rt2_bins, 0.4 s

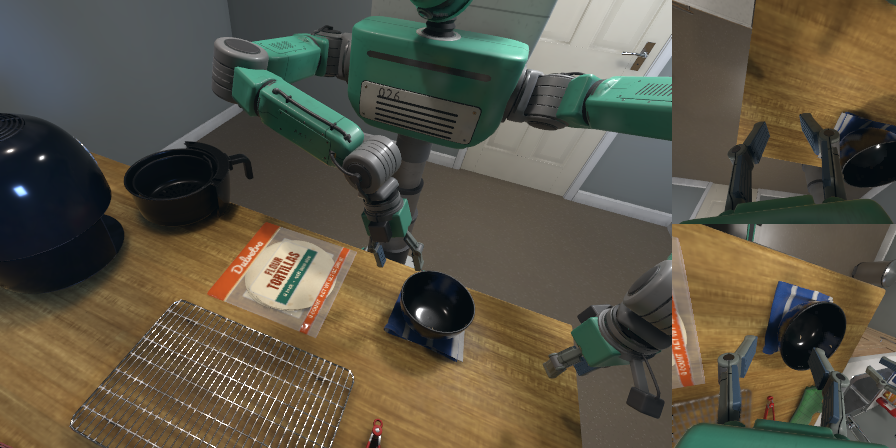R 477 104 129, -1 39 -92, -1 92 39, 64. L 547 413 112, -7 -5 -100, 51 -86 0, 41. Base. Camera 931 148 634, -67 -27 -69, -43 90 6

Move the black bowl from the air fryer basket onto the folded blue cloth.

0 121 113 155 106 128 129 100 128 128 128 128 128 128 166 128 128 128
